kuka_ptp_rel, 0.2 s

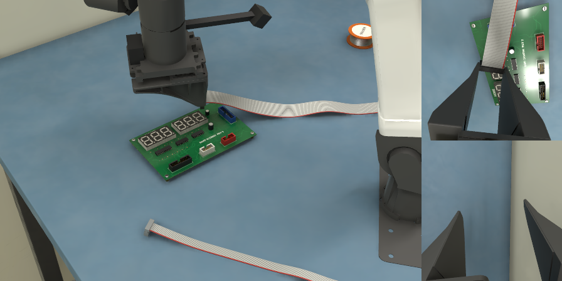R joints -19 -45 136 59 65 101, 276 -257 168, 56 26 -79, 79 -45 42, 75. L joints 9 16 101 60 82 32, 363 204 63, 3 -15 -99, -38 91 -15, 29. Camera 201 854 584, 16 -72 -68, -98 -22 0

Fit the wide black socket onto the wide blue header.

L: PTP_REL {A1 1.90, A2 -1.69, A3 3.10, A4 0.17, A5 2.19, A6 8.84}
L: GRIP(19.0)
